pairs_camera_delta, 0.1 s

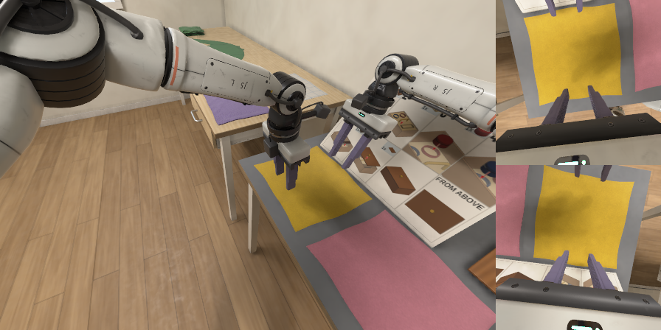R 285 -20 593, -16 73 66, -40 -66 63, 48. L 105 36 538, 16 63 76, 40 66 -64, 48. Base. Head 0 46. Camera 473, 0 -69 -72

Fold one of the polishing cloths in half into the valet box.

R: position x=-1 y=+19 z=+19 rotation rx=+0.0 ry=+0.7 rz=+0.0 | L: position x=-2 y=+19 z=+20 rotation rx=+0.0 ry=+0.3 rz=+0.4 | base forward=+0 left=+0 turn_left=+0.0
